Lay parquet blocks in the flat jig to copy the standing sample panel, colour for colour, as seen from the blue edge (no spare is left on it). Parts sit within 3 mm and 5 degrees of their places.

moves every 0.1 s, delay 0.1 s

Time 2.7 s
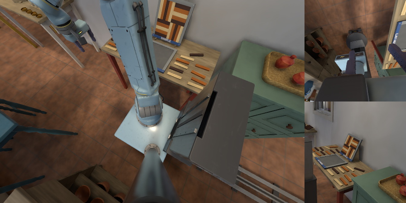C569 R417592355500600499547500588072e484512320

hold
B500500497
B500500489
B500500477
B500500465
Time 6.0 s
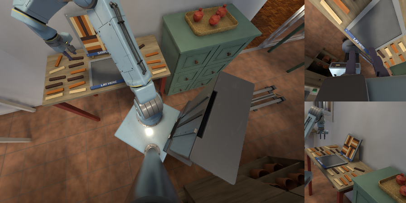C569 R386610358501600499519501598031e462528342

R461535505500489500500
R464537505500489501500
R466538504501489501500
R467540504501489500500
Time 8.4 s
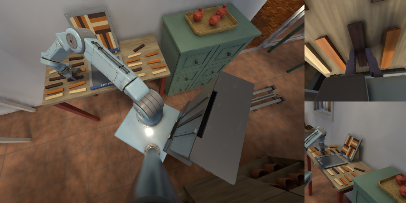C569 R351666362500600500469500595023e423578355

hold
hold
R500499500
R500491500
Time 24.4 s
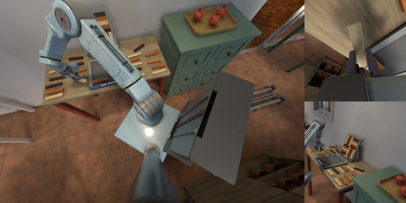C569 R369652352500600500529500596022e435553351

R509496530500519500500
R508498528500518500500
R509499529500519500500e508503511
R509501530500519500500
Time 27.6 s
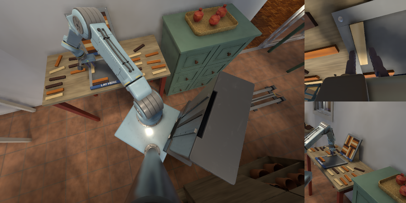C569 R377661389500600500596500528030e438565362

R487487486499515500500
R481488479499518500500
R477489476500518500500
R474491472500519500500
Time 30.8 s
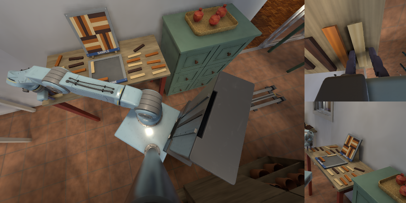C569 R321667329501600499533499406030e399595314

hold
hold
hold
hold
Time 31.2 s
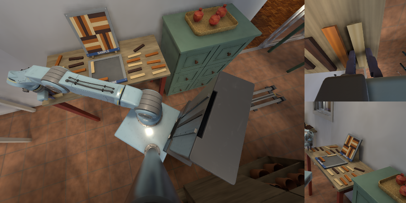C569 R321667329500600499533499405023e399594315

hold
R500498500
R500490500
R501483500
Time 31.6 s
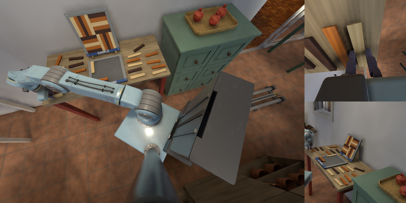C569 R321666329500600499533499405022e399594315

R501487500
R500496500
hold
hold
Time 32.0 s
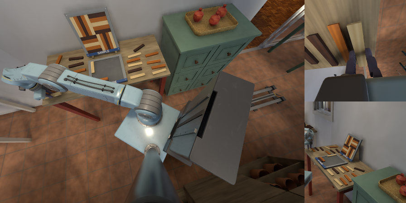C569 R322662329500600499533499405022e399591314

R511492506499500499500
R524484513498500499500e515458517
R535479519497501499500
R541484521497501499500
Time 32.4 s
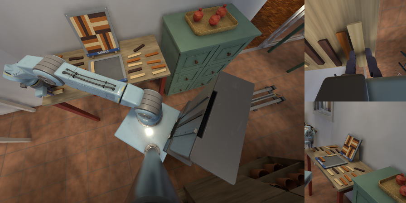C569 R328657332500600497533497406022e402582317

R544488522497501499500
R548489524497501499500
R547492524497500499500
R547494525497500498500
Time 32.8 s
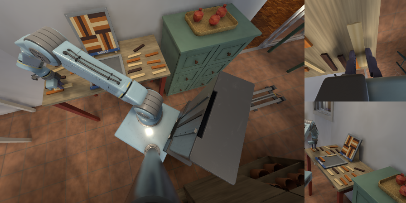C569 R348652342501600493531493405022e414562327

R546495525497501498500e528477522
R547497525497501499500
R548499525497501499500
R548500524497501499500
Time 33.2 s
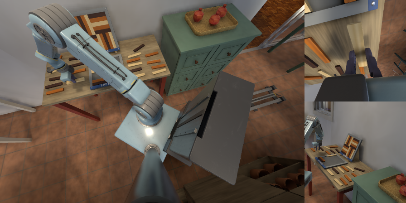C569 R368650353503599489531489405022e426551336

R548502525497501499500
R546504524497501499500
R543508523497500498500e524495521
R539510520497500498500
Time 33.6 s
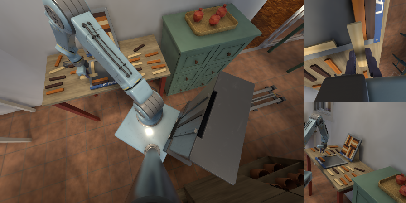C569 R388652363504599485529484406022e438545344

R530514516498501499500
R519517510498501499500
R509518503
R502516499
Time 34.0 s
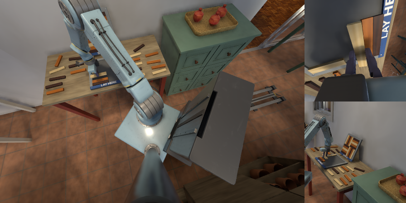C569 R399658369505598481528480406022e444546351

R499512496
R498510497
R498505496
R498501495
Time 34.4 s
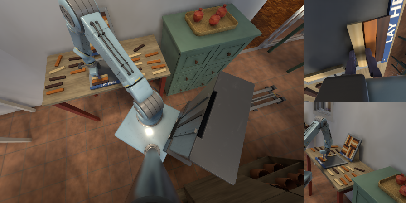C569 R399663368505598481528480406022e441550353

hold
R500500498500500500510
R500500499500500500508
hold
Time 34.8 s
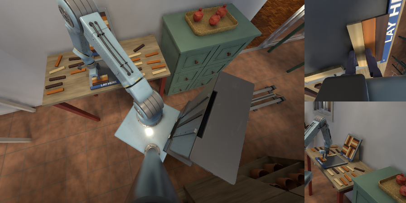C569 R399663367505598482528481406025e441550352

hold
hold
R499499500
R499498502
R499498502
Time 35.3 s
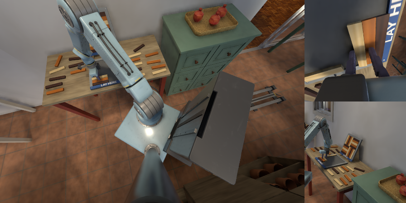C569 R399663367505598482528481406030e441550352

hold
hold
R500492500
R498484501
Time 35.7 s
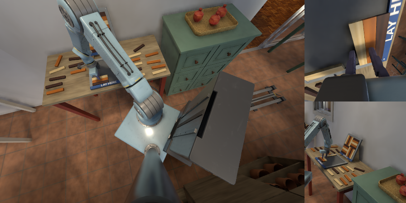C569 R398663368505598481528481406030e441550352

R488480504502500501500
R476481509503499501500e496499495
R464483513504499501500
R457487516504500501500
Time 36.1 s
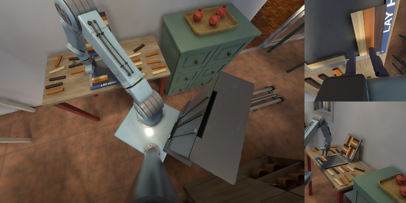C569 R393655370504599484529483406030e441547350

R451493517504500501500
R450498518504500501500
R450503518505499502500
R451507517505499502500
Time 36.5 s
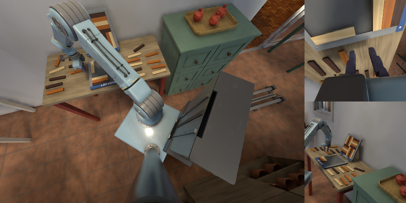C569 R373651377503599489529489405030e431556348

R455511515504500502500
R460516514504500501500
R473521510504499501500
R485523506504499501500
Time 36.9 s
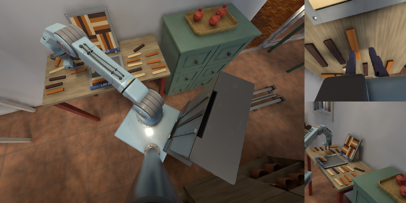C569 R354655384501600495530495405030e418576347

R494515503
R498506501501500501500
hold
hold
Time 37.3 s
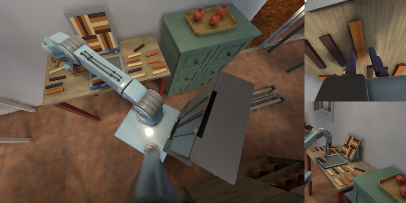C569 R349662385500600499531499405030e415583347

R500509500e501505504
R500516500
R500513501
R499504500
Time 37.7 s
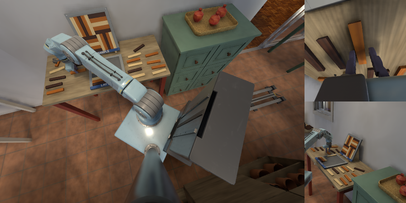C569 R350666385500600499531499405030e415585348

hold
R500501500
R500500500500500500470
hold
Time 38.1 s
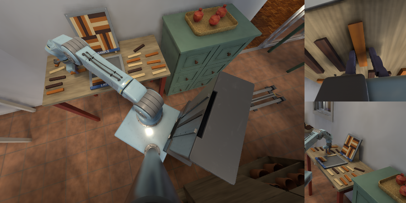C569 R349667385500600499531499405030e415586348

hold
hold
hold
hold
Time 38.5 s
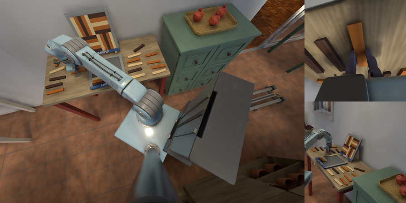C569 R349667385500600499531499405022e415586348

R500499500
R500491500
R500483500
R501486499
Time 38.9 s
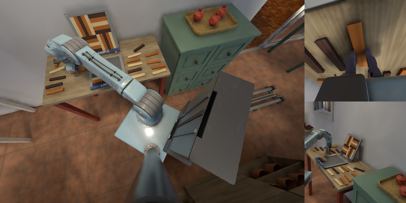C569 R349665385500600499531499405022e415585348

R500495500
hold
hold
R510490497499500500500
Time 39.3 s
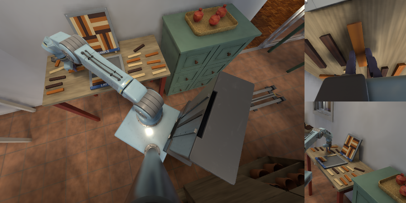C569 R349662385500600499531499405022e416583348

R522480495497500499500
R534476494496500499500
R541481492495501499500
R547485490495501498500
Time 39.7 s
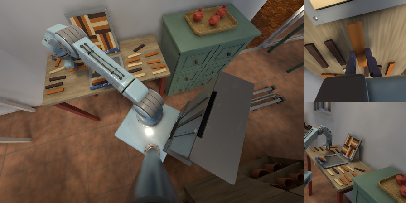C569 R358656383501600496531496405022e421571348

R549490489496501498500e531462504
R551495489496501498500e532466505
R551499490496500499500e530472505
R546506490495500499500e525480505
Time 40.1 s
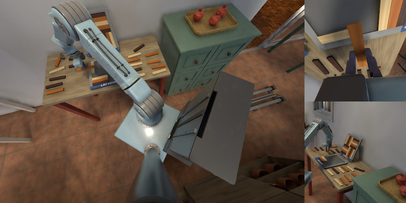C569 R378651379503599490529490405022e434554350

R540511491496501498500e519489506
R530516494496501498500
R519519496497500499500
R508519497498500499500
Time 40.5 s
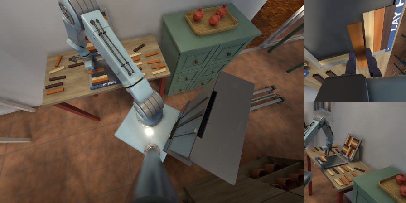C569 R395655375504599484528484405022e443548353

R501516496
R499513497
R499510497
R498505496
